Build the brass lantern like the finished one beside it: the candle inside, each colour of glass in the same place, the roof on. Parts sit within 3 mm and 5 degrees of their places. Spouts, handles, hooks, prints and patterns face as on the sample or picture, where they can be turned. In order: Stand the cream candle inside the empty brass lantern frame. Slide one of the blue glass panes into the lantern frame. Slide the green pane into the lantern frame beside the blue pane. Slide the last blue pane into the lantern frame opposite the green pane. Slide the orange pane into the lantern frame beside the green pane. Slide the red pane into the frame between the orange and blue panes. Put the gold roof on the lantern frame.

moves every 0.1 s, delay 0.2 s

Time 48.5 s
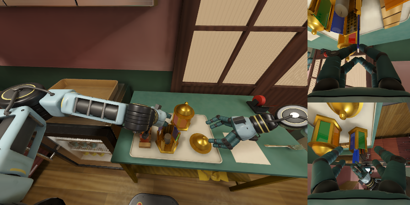C544 R561600305431571517476500403070t519457631i519543631m481543631r481457631e628553225 L510601325540571558417500556000t519506630i519491630m481494631r481505631e412557300

L498532499e499532494
L499527498t500493497i500512494m500512494r500488494e499526494
L499519498t500498499i500504498m500504498r500496498
L499513499t500501500i500499500m500499500r500501500
Lt500503500i500497500m500497500r500503500
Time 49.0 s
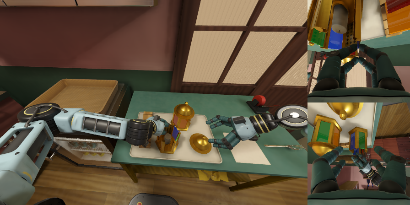C544 R561600305431571517476500403070t519457631i519543631m481543631r481457631e628553225 L510615324540570560417500556000t519507631i519491630m481494631r481505631e411572297

Lt500505500i500495500m500495500r500505500
Lt500507500i500493500m500494500r500507500
Lt500505500i500496500r500507500
Li500499500
L499498499m500498500
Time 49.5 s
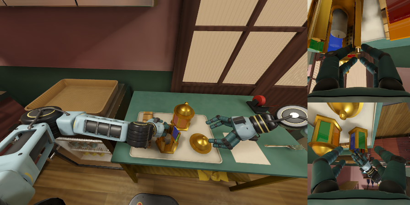C544 R561601305431571517476500403070t519457631i519543631m481543631r481457631e628553225 L510616324540570560417500556013t519514631i519485631m481487631r481512631e411573297

L499493499
L499486499
L497480499500505500500
L495476500500511500500
L490478501500517500500
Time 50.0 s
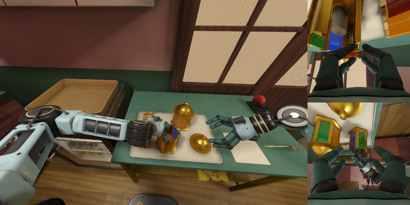C544 R561601305431571517476500403070t519457631i519543631m481543631r481457631e628553225 L509613324541570559418500557013t519515631i519485631m481486631r481515631e411571297

L486484501500521500500
L482489502500524500500e465480479
L480493503500525500500
L479496503500525500500
L479498503500524500500
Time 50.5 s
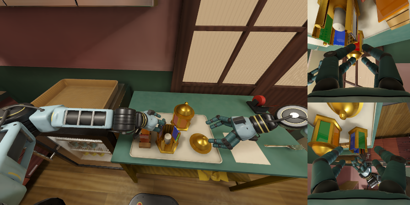C544 R561600305431571517476500403070t519457631i519543631m481543631r481457631e628553225 L504606325556570544439500579013t519515631i519485631m481485631r481515631e398563290

L479499503500524500500
L479500504500524500500
L480502503500525500500
L481504503500525500500
L482508502500525500500
